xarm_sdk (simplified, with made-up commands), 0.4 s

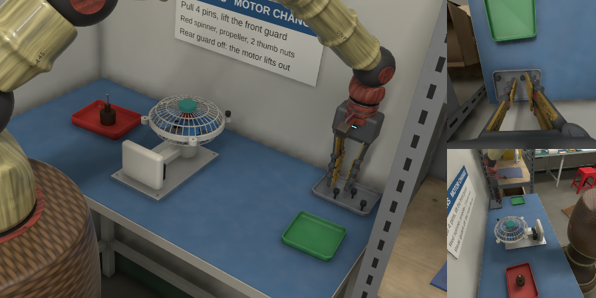R 730 -233 862, -1 2 -100, -20 98 3, 22. Base. Camera -215 -705 1565, 63 56 -54, 70 -71 9
arm.set_servo_cartesian([730.1, -233.4, 862.0, 178.5, -0.1, -168.7])
arm.set_gripper_position(142)
base.move(0.0, 0.0, 0.0)

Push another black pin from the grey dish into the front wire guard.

arm.set_servo_cartesian([730.4, -231.4, 862.1, 178.6, -0.1, -168.8])
